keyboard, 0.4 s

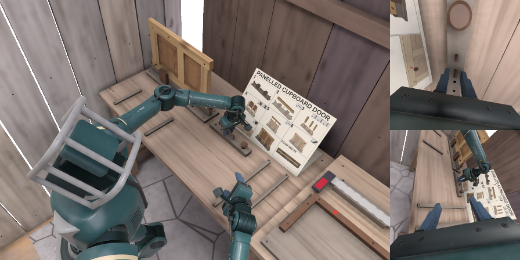R 136 945 577, -2 46 89, 45 -79 42, 67. L 163 1122 972, -9 98 15, -86 0 -51, 26. Base. Camera 1170, 1 75 66, 100 -1 0

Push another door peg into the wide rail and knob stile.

L> x26
